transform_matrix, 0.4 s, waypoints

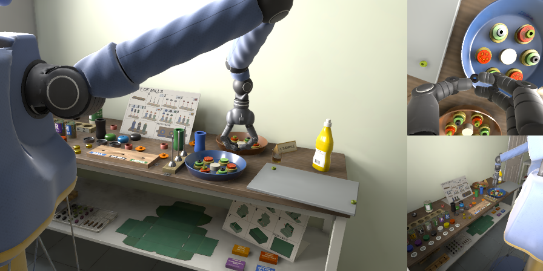R 540 -687 82, 0 -1 -100, 0 100 -1, 7, tips 0 -17 159, 15 15 160, -15 10 160. Base. Camera -792 -680 577, 94 10 -32, 12 -99 5
matrix: -1.000 0.000 0.002 0.540 0.000 1.000 -0.007 -0.687 -0.002 -0.007 -1.000 0.082; gripper: 0.007; thumb: 0.000 -0.017 0.159; index: 0.015 0.015 0.160; middle: -0.015 0.010 0.160
base: 0.000 0.000 0.000

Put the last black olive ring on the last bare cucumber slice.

matrix: -1.000 -0.003 0.000 0.551 -0.003 1.000 0.003 -0.631 0.000 0.003 -1.000 0.072; gripper: 0.004; thumb: 0.000 -0.016 0.158; index: 0.015 0.012 0.159; middle: -0.015 0.009 0.160
